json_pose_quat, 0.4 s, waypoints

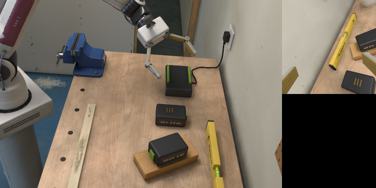R 450 -468 1118, -1 -89 -46, -93 17 -32, 140. Camera -304 -1062 1804, 53 54 -65, 74 -67 5
{"arm": {"position": [0.450, -0.468, 1.118], "rotation": [0.298, 0.482, -0.705, 0.427], "gripper": 0.140}}

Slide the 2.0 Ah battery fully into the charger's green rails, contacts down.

{"arm": {"position": [0.471, -0.446, 1.013], "rotation": [0.366, 0.394, -0.811, 0.229]}}
